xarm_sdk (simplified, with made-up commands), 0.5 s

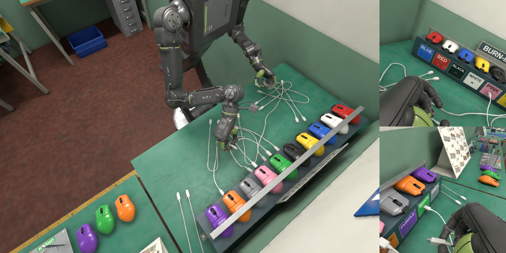R 536 -295 138, 51 4 -86, 6 -100 0, 0, tips 15 34 107, 19 52 109, 6 45 63, -11 43 55, -22 42 51. L 402 75 95, 50 -73 -47, -82 -57 0, 10, tips 17 -29 106, 17 -65 108, 6 -43 74, -10 -40 66, -21 -39 59. Base. Camera 678 -581 855, -41 27 -87, 63 78 -5
right.set_servo_cartesian([535.7, -295.4, 138.0, -179.7, -30.5, 3.5])
right.set_gripper_position(0)
right.move_thumb(15.5, 34.3, 106.7)
right.move_index(18.9, 52.3, 109.5)
right.move_middle(6.1, 45.3, 62.7)
right.move_ring(-10.5, 42.7, 55.5)
right.move_little(-21.9, 41.9, 50.6)
left.set_servo_cartesian([402.2, 75.3, 94.9, 179.4, -61.9, -54.8])
left.set_gripper_position(86)
left.move_thumb(17.5, -29.4, 106.4)
left.move_index(17.4, -64.9, 108.0)
left.move_middle(6.3, -43.4, 74.0)
left.move_ring(-9.8, -40.2, 66.2)
left.move_little(-21.4, -39.0, 59.4)
base.move(0.0, 0.0, 0.0)

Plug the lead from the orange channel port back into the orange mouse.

right.set_servo_cartesian([534.9, -298.7, 137.5, -179.5, -30.6, 3.4])
right.move_thumb(15.7, 40.9, 103.1)
right.move_index(21.1, 42.3, 102.5)
right.move_middle(6.1, 45.4, 62.6)
right.move_ring(-10.8, 42.9, 55.3)
right.move_little(-21.5, 41.9, 50.6)
left.set_servo_cartesian([401.5, 72.2, 95.6, 179.8, -61.8, -55.1])
left.set_gripper_position(87)
left.move_thumb(17.4, -28.6, 106.5)
left.move_index(17.5, -65.2, 107.8)
left.move_middle(6.3, -43.6, 74.0)
left.move_ring(-9.8, -40.2, 65.9)
left.move_little(-20.8, -39.3, 58.8)
base.move(-39.8, -125.7, 7.2)
